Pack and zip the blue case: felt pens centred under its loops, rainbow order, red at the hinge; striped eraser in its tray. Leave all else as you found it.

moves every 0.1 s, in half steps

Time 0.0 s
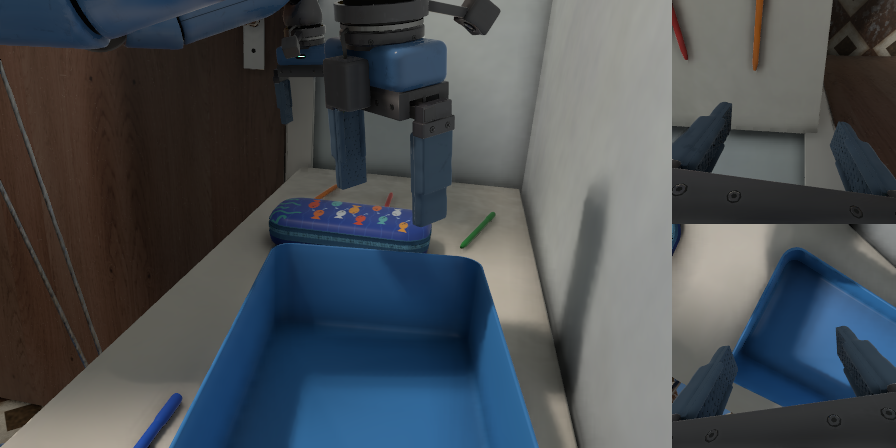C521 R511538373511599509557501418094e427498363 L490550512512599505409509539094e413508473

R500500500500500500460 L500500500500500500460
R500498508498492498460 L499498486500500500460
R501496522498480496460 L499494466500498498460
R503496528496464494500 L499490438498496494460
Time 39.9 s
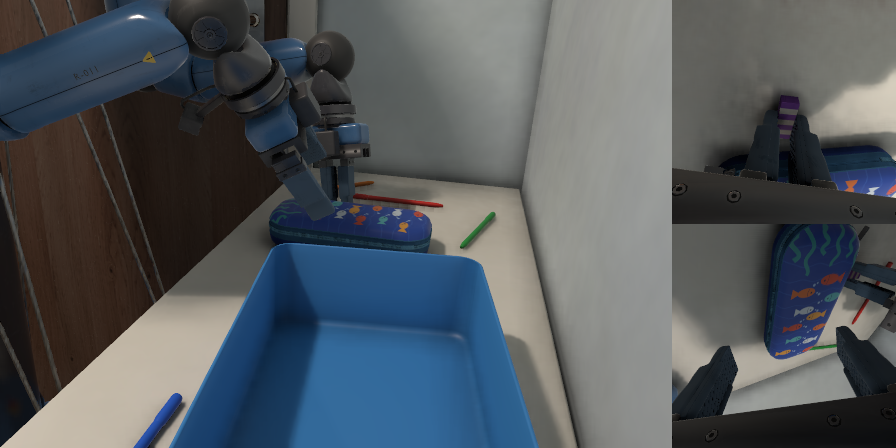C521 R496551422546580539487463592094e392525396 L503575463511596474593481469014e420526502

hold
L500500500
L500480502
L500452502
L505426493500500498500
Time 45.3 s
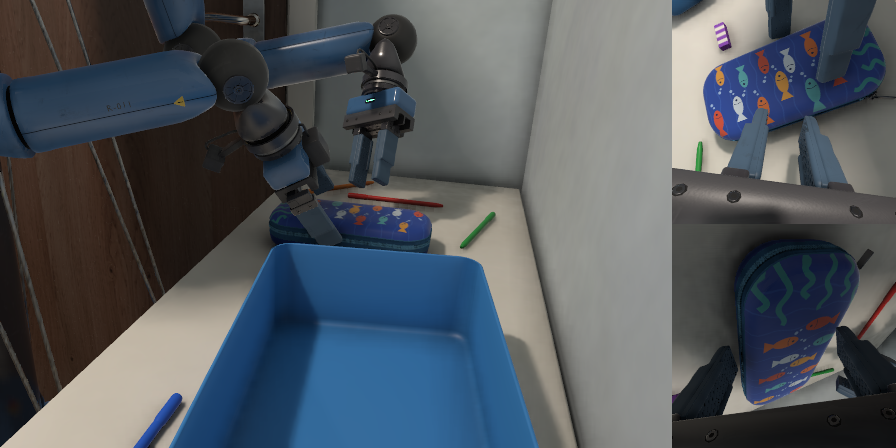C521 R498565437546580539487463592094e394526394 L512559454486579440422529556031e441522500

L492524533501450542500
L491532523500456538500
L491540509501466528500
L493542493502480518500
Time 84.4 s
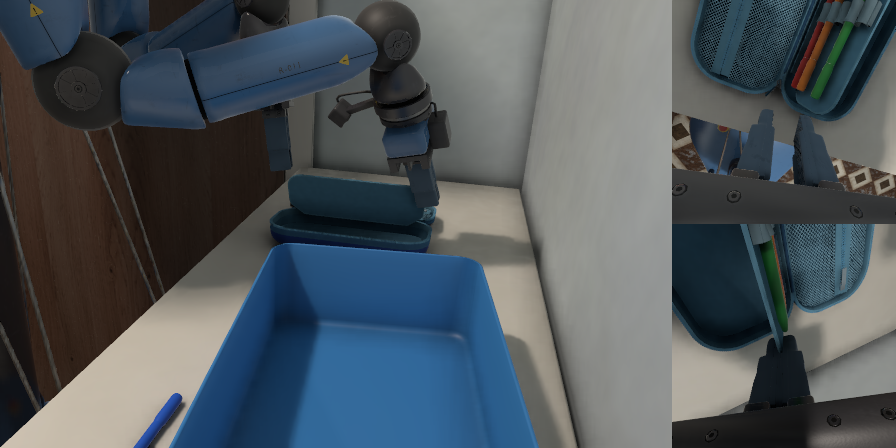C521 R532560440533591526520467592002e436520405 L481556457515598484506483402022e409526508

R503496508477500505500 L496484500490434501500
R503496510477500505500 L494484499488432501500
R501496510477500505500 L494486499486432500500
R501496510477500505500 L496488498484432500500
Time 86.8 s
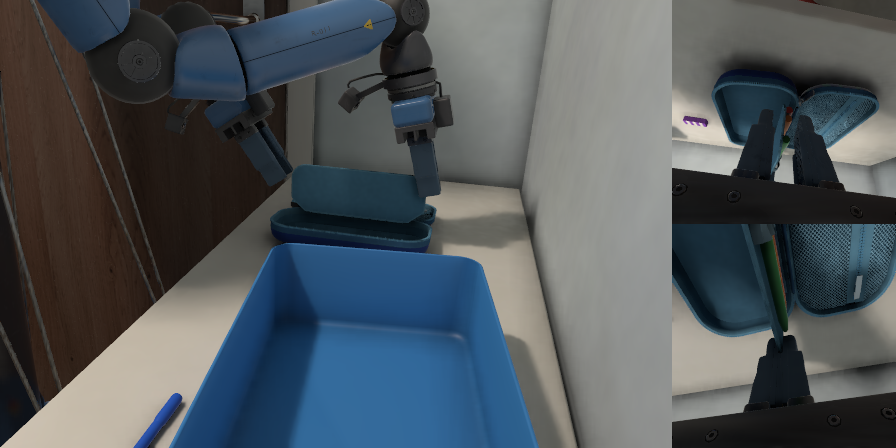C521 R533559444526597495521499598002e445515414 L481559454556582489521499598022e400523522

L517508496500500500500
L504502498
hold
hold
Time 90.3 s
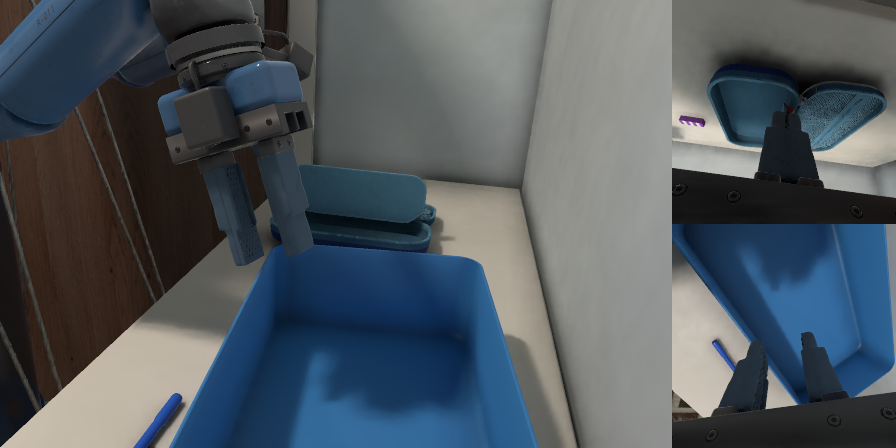C521 R488544350529593477585464461034e407526395 L484560454556582489521499598002e400524521

R446510387512572499500
R449514385512572501500
R455516384512570503500
R459520385513570508500
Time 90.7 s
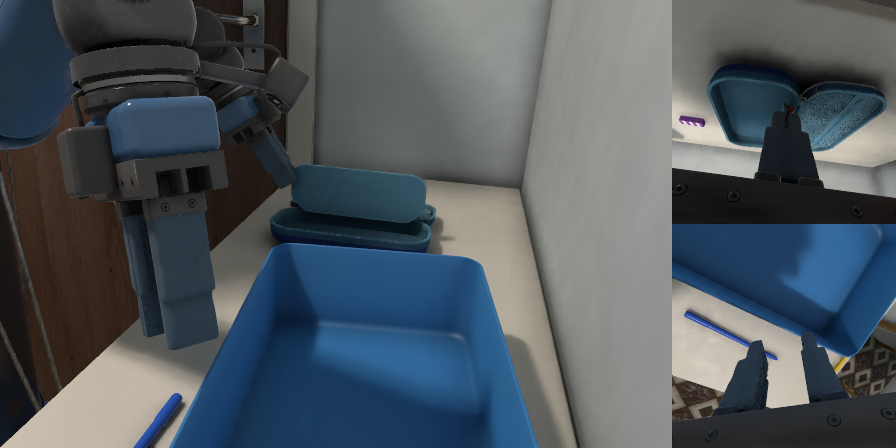C521 R478546329517595474556469423034e414525388 L484560454556582489521499598002e400524521

R461524385513568514500
R465526383512566517500
R471530388512560519500
R472534394510556521500
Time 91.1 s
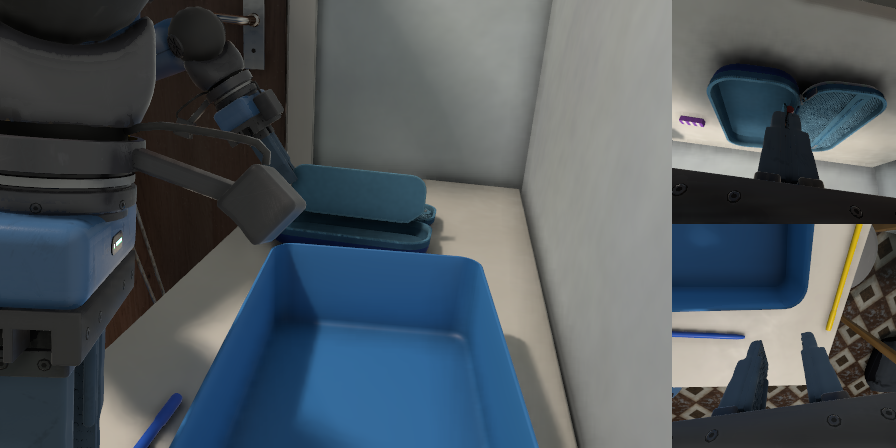C521 R469553300492598483509484402034e426520370 L484560454556582489521499598002e400524521

R475538405508548521500
R479540419506538521500
R482540442504526517500
R486538466501514508500
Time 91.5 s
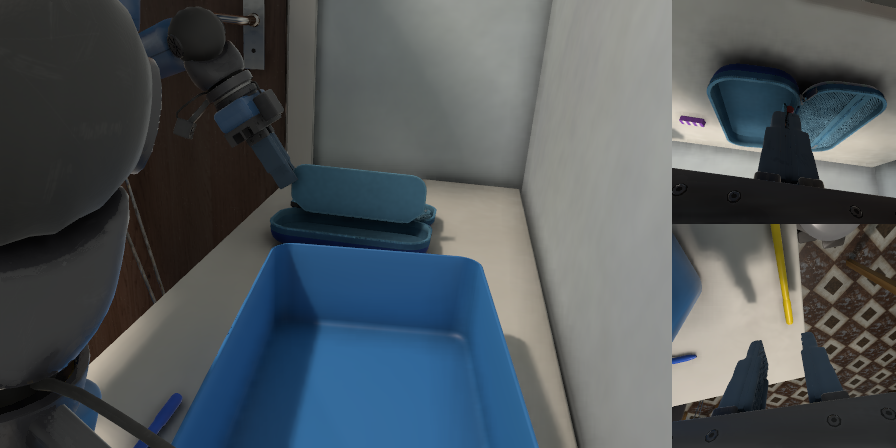C521 R464561283474596494481488402034e434509353 L484560453556582489521499598002e400524521

R490528485500506504500
hold
hold
hold
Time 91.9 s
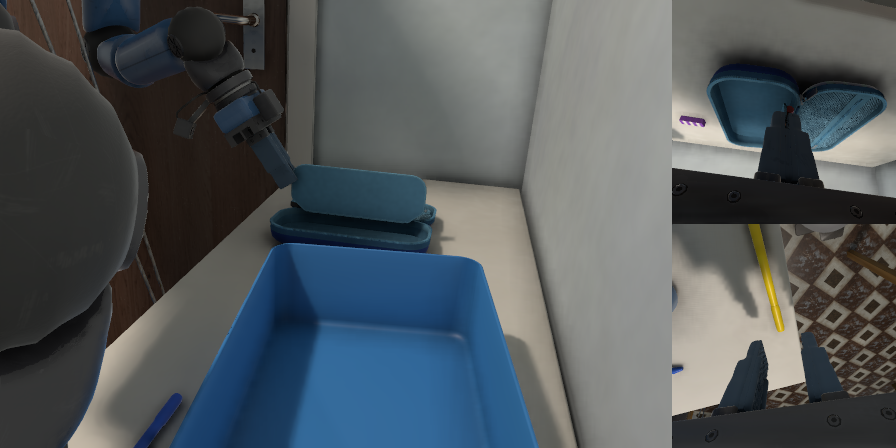C521 R462565281472596494479488403034e435508351 L484560454556582489521499598002e400524521

hold
R500518502500498500489
R498536502
R494540501
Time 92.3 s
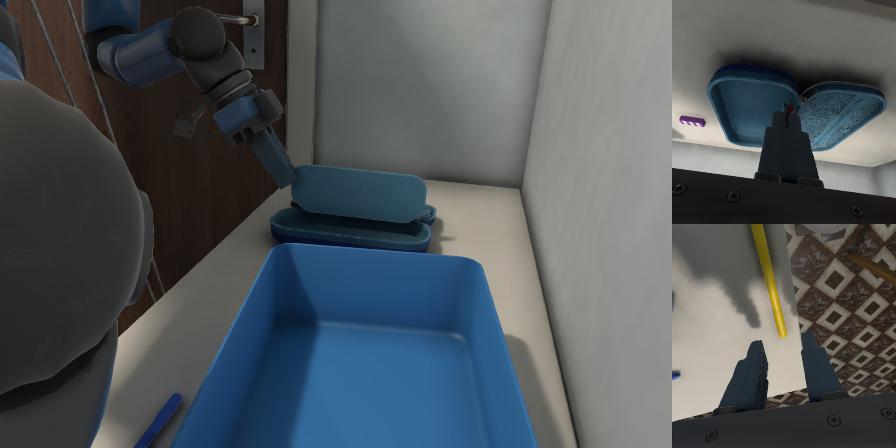C521 R462569281472596494480488403034e435508351 L484560454556582489521499598002e400524521

R490536499
R490530499500500500496
R494520499500500500477
R498508500
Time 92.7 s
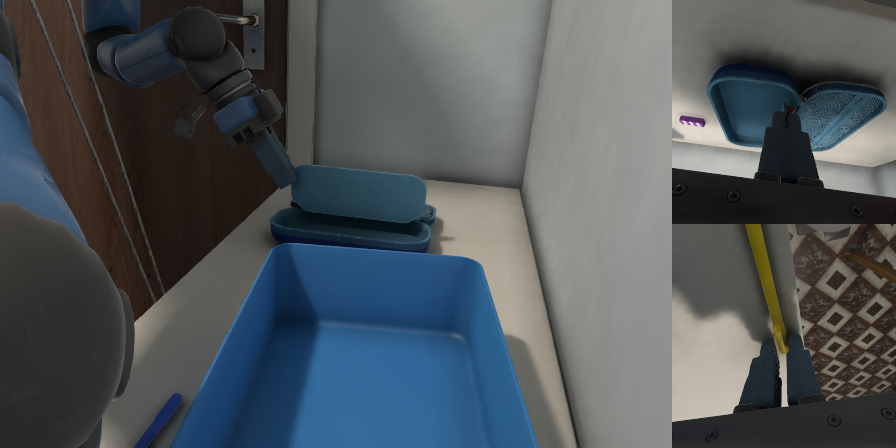C521 R460576281472596494479488403009e434508351 L484560454556582489521499598002e400524521

R498504500
hold
R500498500
R502478500
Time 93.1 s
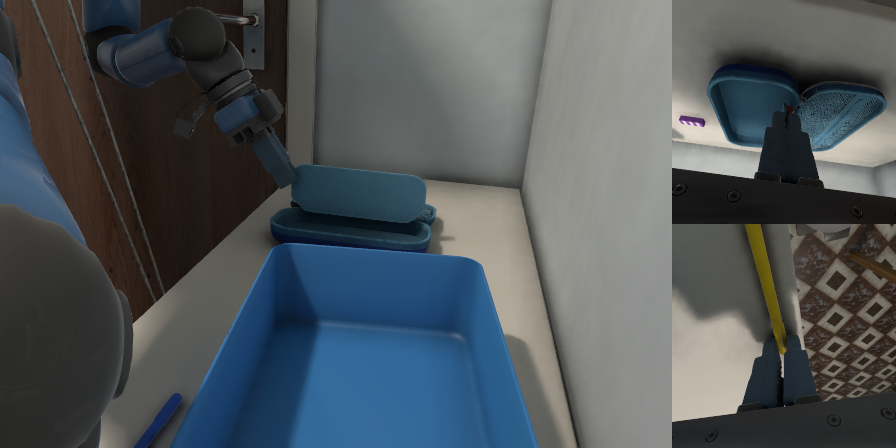C521 R460576281472596494479488403008e434508351 L484560454556582488521499598002e400524521

R506450503
R515422510498494496500
R526406521497484492500
R542414541496468485500
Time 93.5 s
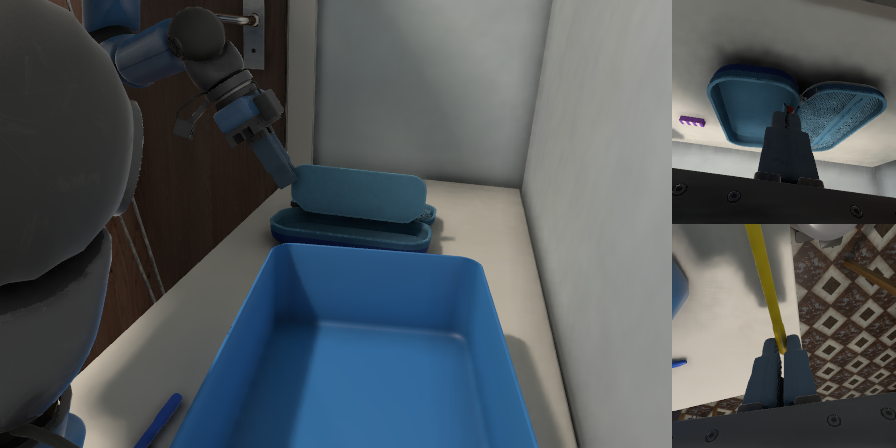C521 R464560283476597491485487402008e433511355 L484560453556582489521499598002e400524521

R557432561494452481500
R568452576492440481500
R571468585492434483500
R570480593491432487500
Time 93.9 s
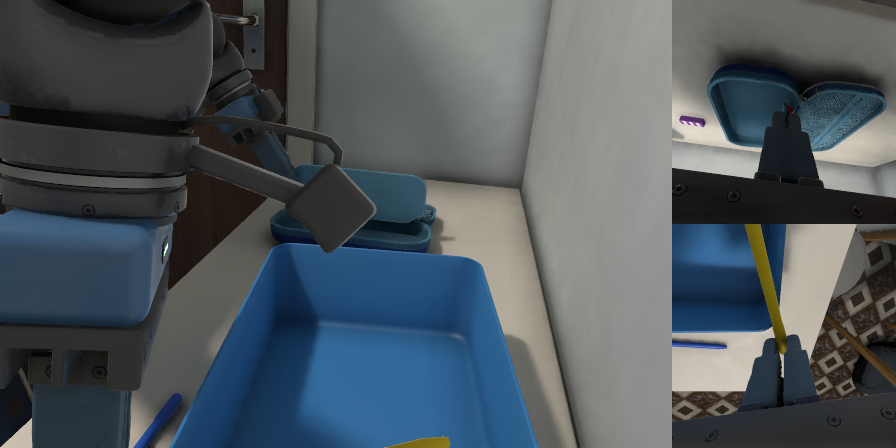C521 R476549297493598480519482404008e430518368 L484560454556582489521499598002e400524521

R571486599489432489500
R569490602491434493500
R565490604490438497500
R561492604490440501500
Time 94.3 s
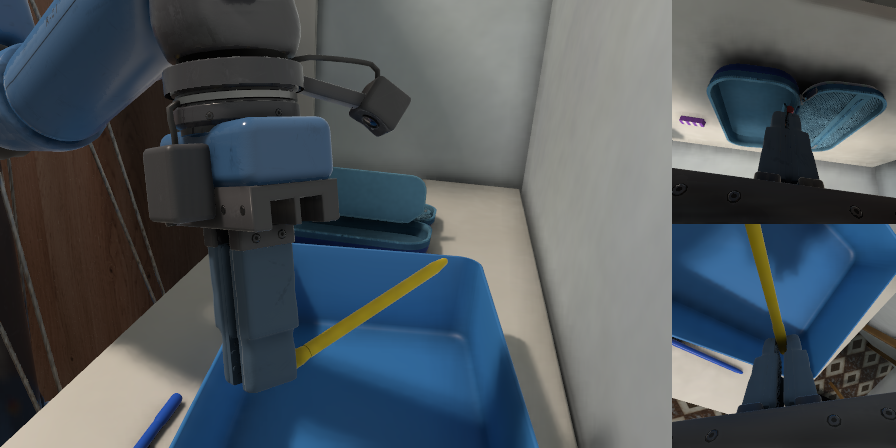C521 R493546321513595473566471431008e426522381 L484560454556582489521499598002e400524521

R560494606491440505500
R558496607491442505500
R556496607491444505500
R554496607491446507500
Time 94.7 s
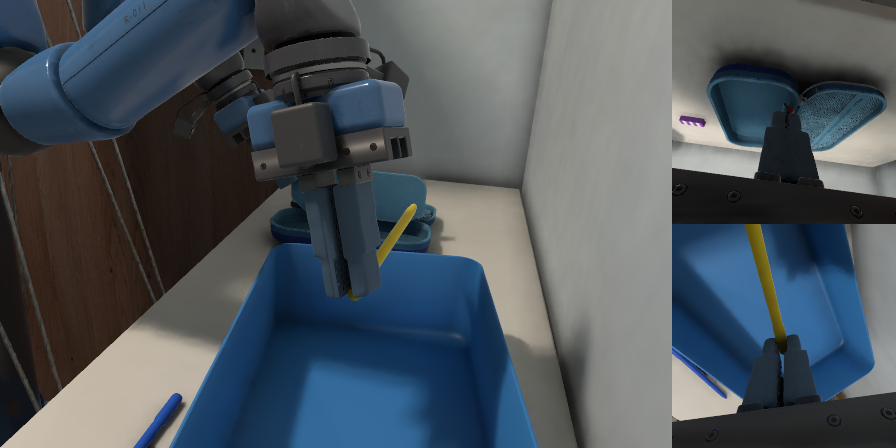C521 R506544345521594474590471469008e426523388 L484560454556582489521499598002e400524521

R554494609491446509500
R554496609493446511500
R554496609493448511500
R554494609491448511500
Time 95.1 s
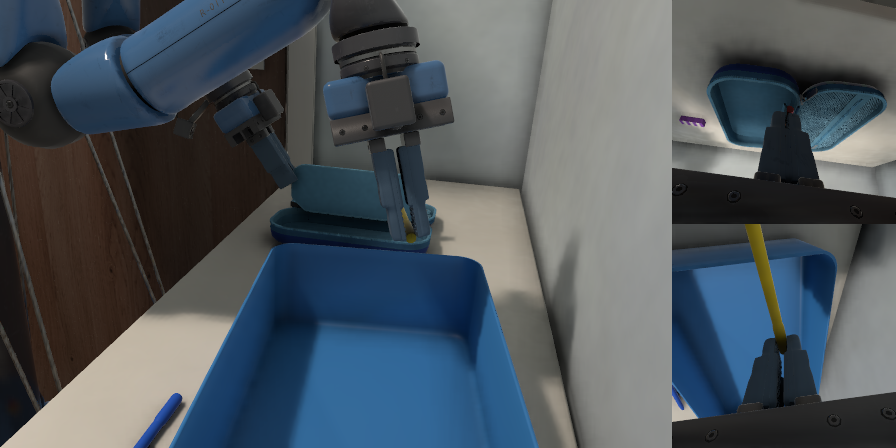C521 R518543370524594476597478510008e432522393 L484560454556582489521499598002e400524521

R552496609489448511500
R552496609489448511500
R552494607489450511500
R550494606488450513500
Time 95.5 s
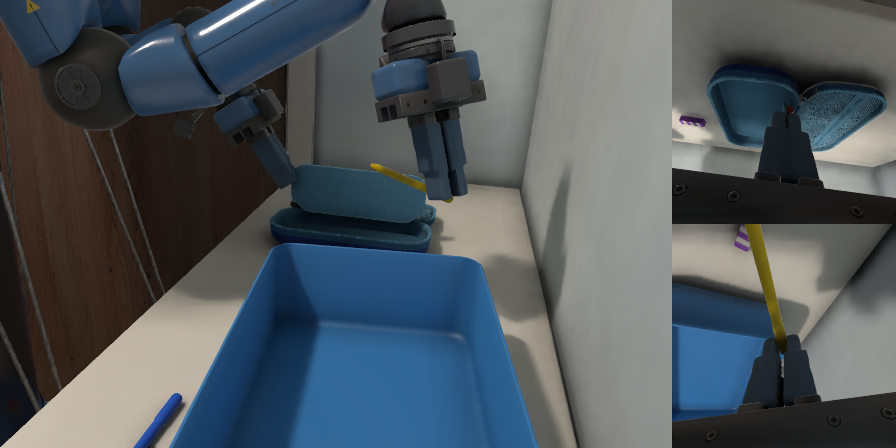C521 R529542394525594477587489549008e442518400 L484560454556582489521499598002e400524521

R550496606488450513500
R552496607488450513500
R552498607486450515500
R552500607486450515500
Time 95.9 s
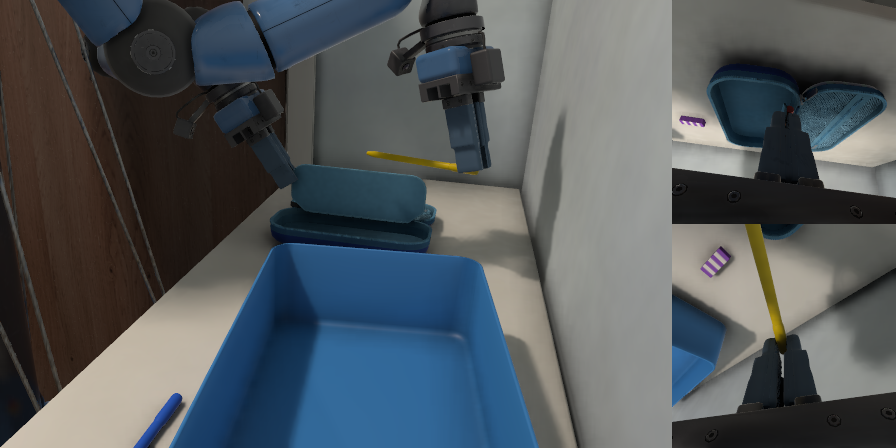C521 R541542418523594476562504578008e454510411 L484560454556582489521499598002e400524521

R551504604488450515500
R547514600488452515500
R542528587488456513500
R530550558493470509500
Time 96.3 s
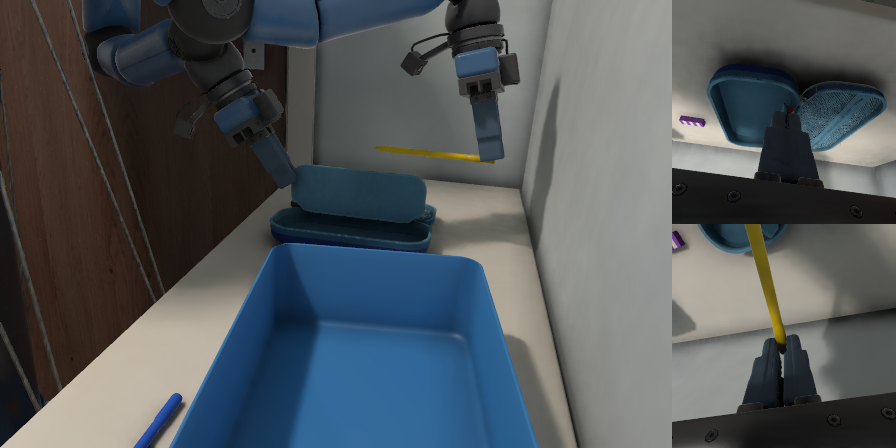C521 R552546440521594475528519594008e466497423 L484560454556582489521499598002e400524521

R515566528498486504500
R505566509
R500552496
R497534488500500500500
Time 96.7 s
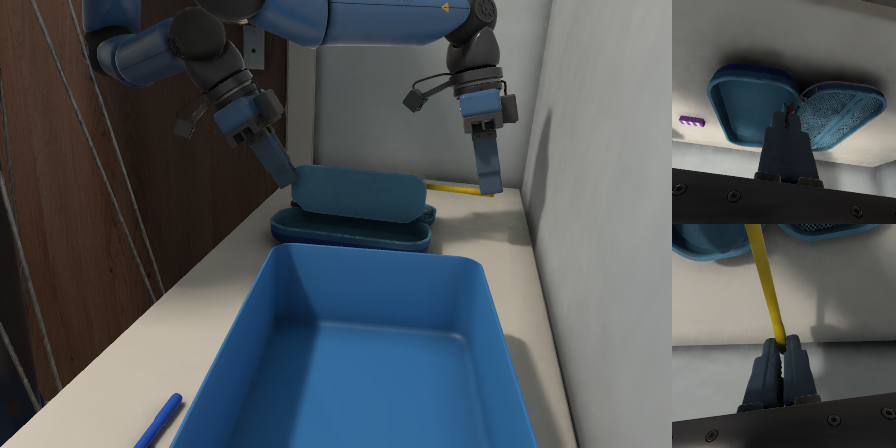C521 R553559444521594475522521595008e469493426 L484560454556582489521499598002e400524521

R494518485500498500500
R493506487500496500500
R491500491500496500500
R486500496
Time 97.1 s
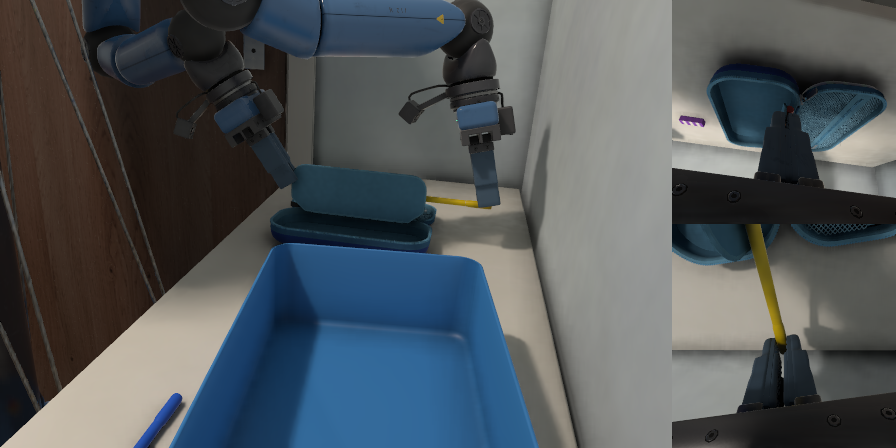C521 R552561441521595475519521596008e467496424 L484560454556582489521499598002e400524521

R486500500
R484500502
R481500504
R488500503
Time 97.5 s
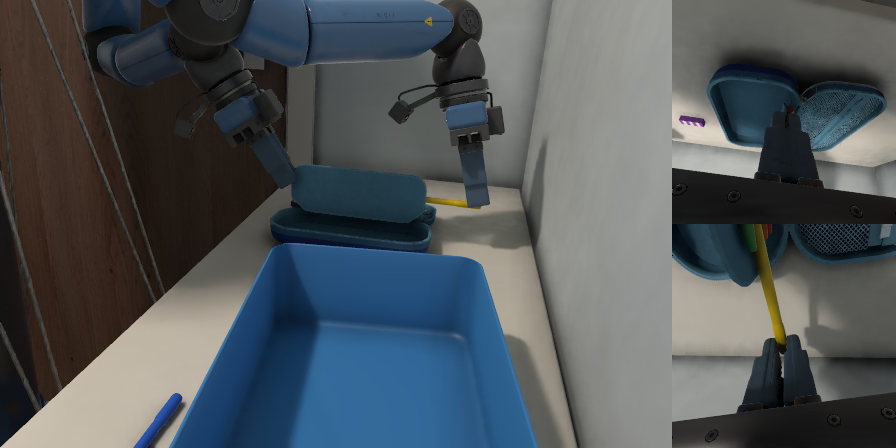C521 R548561442521594475519521596008e463500423 L484560454556582489521499598002e400524521

hold
hold
R486498502
R471498507500502500500
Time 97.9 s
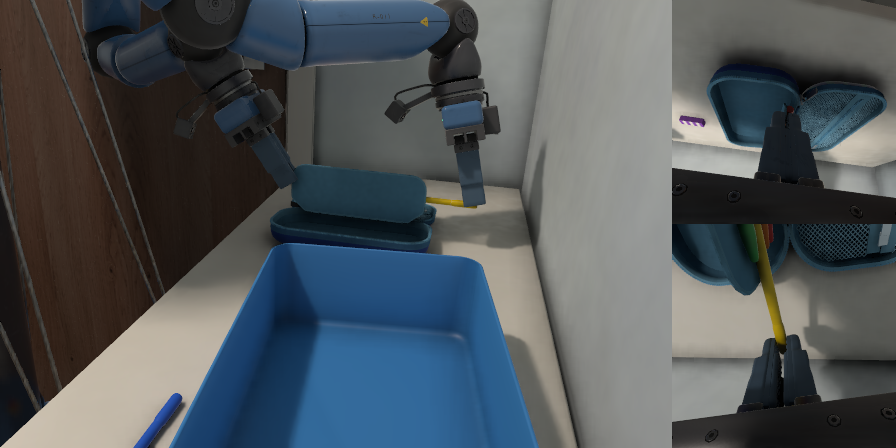C521 R547561442521595475519521596008e462501423 L484560454556582489521499598002e400524521

R463500508
R461500508
R467500506
R477500505500500500510
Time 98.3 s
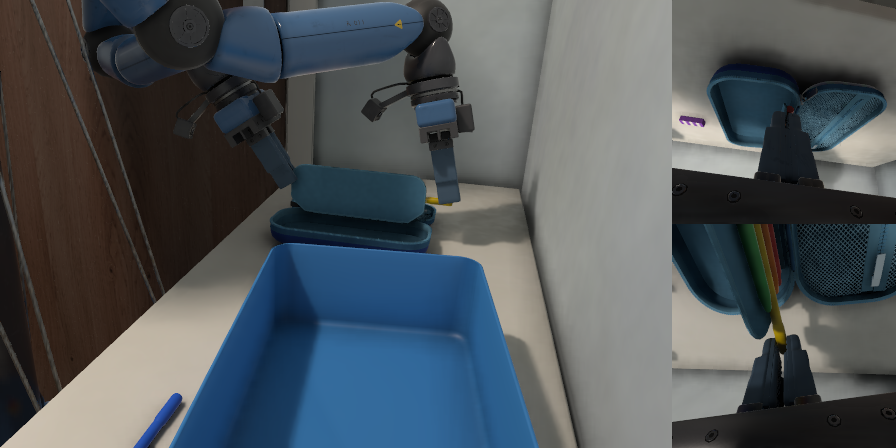C521 R539561443521594475520521596008e455507422 L484560454556582489521499598002e400524521

R490500503500500500506
hold
hold
hold
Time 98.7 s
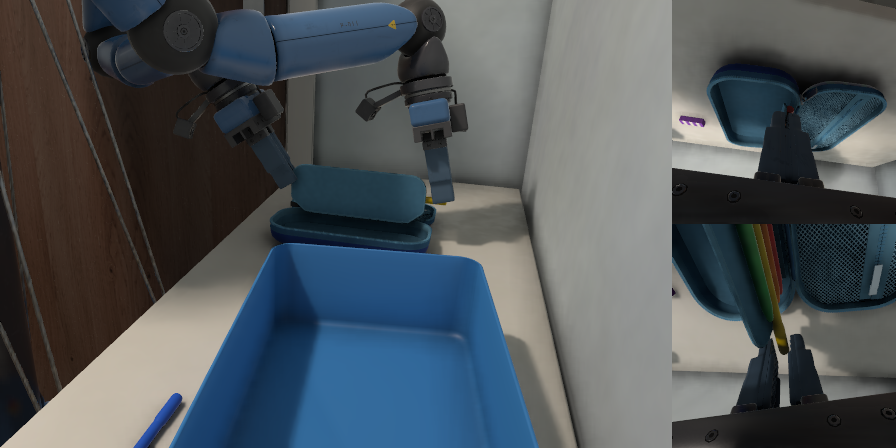C521 R538561444521594475520521596014e454508422 L484560454556582489521499598002e400524521

hold
R502500500
R512500497502502504500
R523498495503502508500
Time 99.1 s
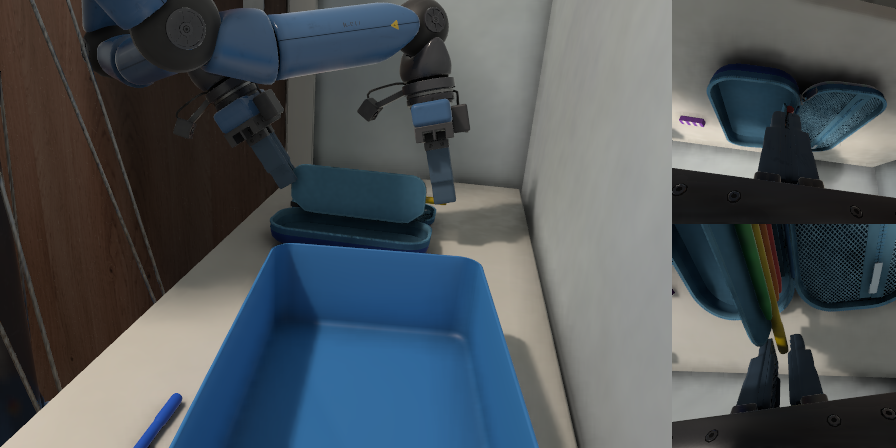C521 R539561444520595475520521596014e456506422 L484560454556582489521499598002e400524521

R525500495503502510500
R523502497503502510500
R515504510503502510500
R503510523501502508500
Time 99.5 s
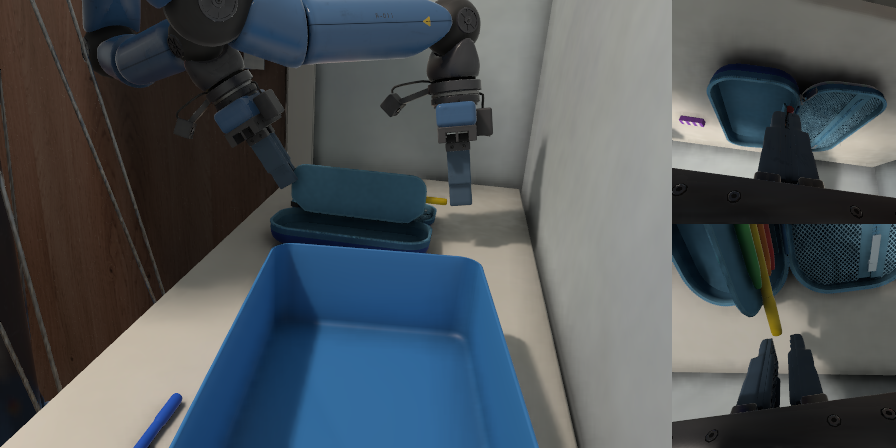C521 R544562444512597477520520596014e464499424 L484560454556582489521499598002e400524521

R487508523
R472502517500500502500
R462500512
R461498510
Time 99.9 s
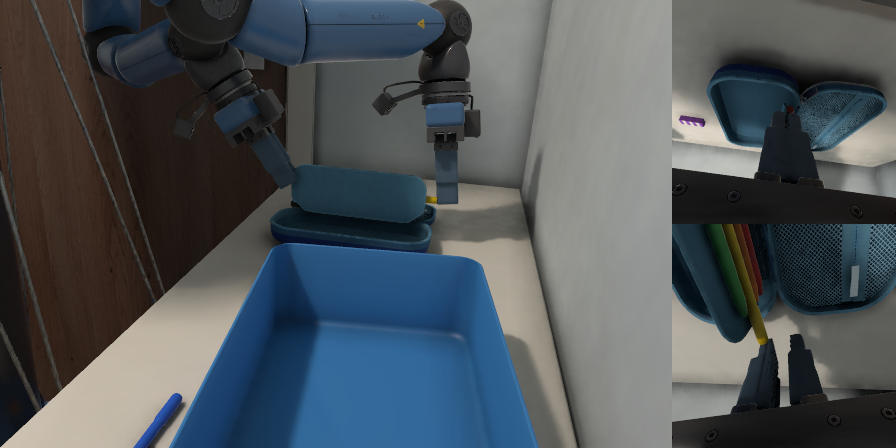C521 R539563448509597477520521596014e462500425 L484560454556582489521499598002e400524521

R463500508
R471500507
R485500504
hold
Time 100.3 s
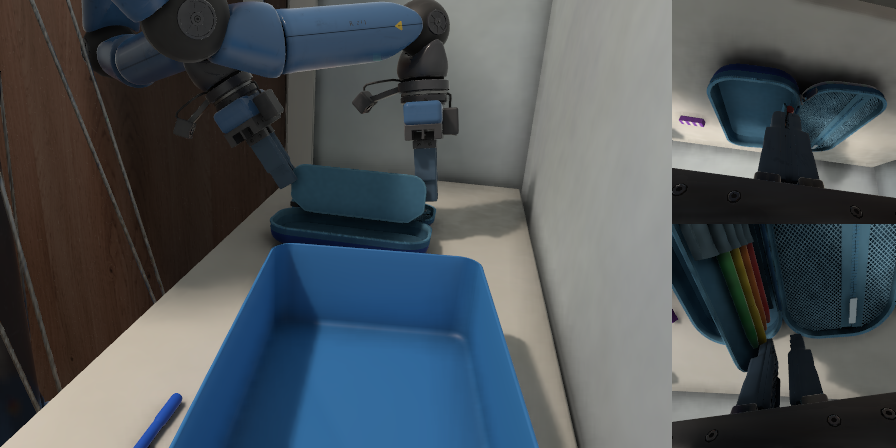C521 R533563449510597477520521596014e457505425 L484560454556582489521499598002e400524521

hold
R518488502
R536476504502498500500
R541460491507492495500
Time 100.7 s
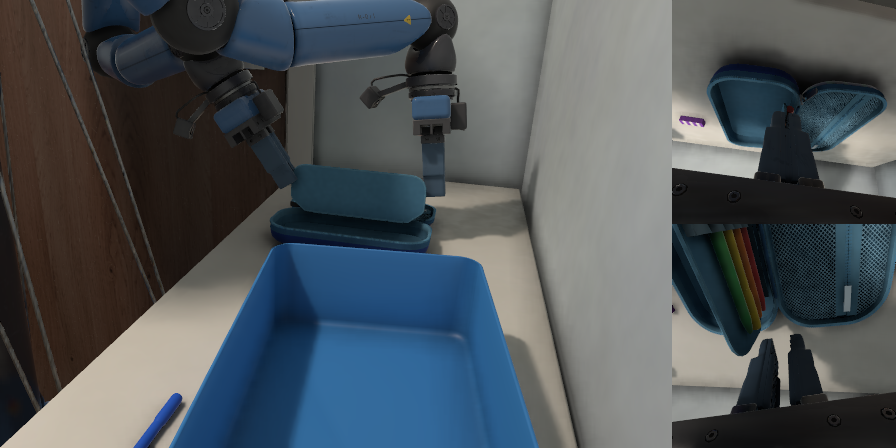C521 R536561450509597477519521596014e460501426 L484560454556582489521499598002e400524521

R536448470509486491520
R512450451509478489500
R487454440510472487500
R466460430508468485500
